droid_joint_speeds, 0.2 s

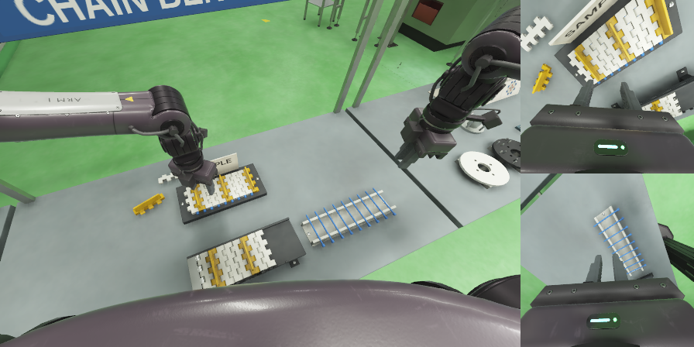R joints 145 69 -144 108 -84 16 41, 422 -399 248, 0 0 -100, -99 17 0, 19. L joints 103 34 -116 106 -69 6 138, 451 139 134, 0 0 -100, -38 -92 0, 50. Torso joints 806. Base. Camera 127 -8 665, 56 -5 -83, -8 -100 0

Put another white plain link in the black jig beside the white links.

[0.00, 0.00, 0.00, 0.00, 0.00, 0.00, 0.00, 0.83, -0.06, 0.30, -0.02, -0.56, -0.05, 0.09, 0.08, 0.55, 0.000, 0.000, 0.000, 0.00]
